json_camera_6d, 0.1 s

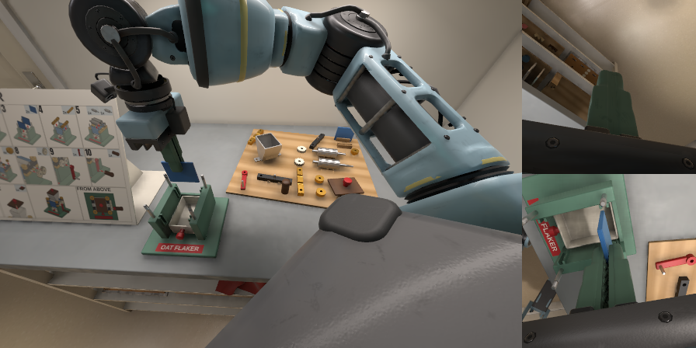R -168 -20 350, -1 72 69, 4 -69 72, 3. L -433 198 -6, 0 72 69, -89 31 -32, 0. Base. Head -42 44. Camera 386, 0 -72 -69
{"right": {"position": [-0.168, -0.020, 0.350], "rotation": [-0.999, -0.036, 0.024, 0.042, -0.692, 0.721], "gripper": 0.003}, "left": {"position": [-0.433, 0.198, -0.006], "rotation": [0.450, 0.618, -0.644, -0.893, 0.314, -0.323], "gripper": 0.000}, "base": [0.000, 0.000, 0.000], "head": [-0.730, 0.767]}

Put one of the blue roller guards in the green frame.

{"right": {"position": [-0.168, -0.015, 0.356], "rotation": [-0.999, -0.037, 0.024, 0.043, -0.692, 0.721], "gripper": 0.000}, "left": {"position": [-0.433, 0.198, -0.006], "rotation": [0.451, 0.618, -0.644, -0.893, 0.315, -0.323], "gripper": 0.000}, "base": [0.000, 0.000, 0.000], "head": [-0.730, 0.767]}
